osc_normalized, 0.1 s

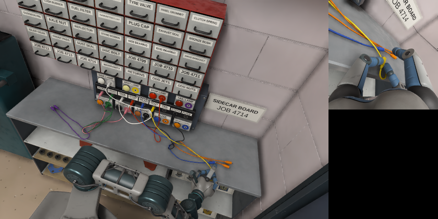R 520 -427 715, 93 -28 -23, -29 -96 0, 5, tips 0 -12 157, 47 0 164, 0 12 157, -107 0 151. Base. Camera -83 -232 1644, 70 12 -70, 30 -94 14

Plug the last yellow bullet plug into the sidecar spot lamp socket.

[-0.031, -0.003, 0.074, 0.005, 0.023, -0.002, 1.00, 0.000, 0.000, 0.000, 0.000, 0.000, 0.000, 0.000, 0.000, 0.000, 0.000, 0.000, 0.000, 0.000, 0.000, 0.000]
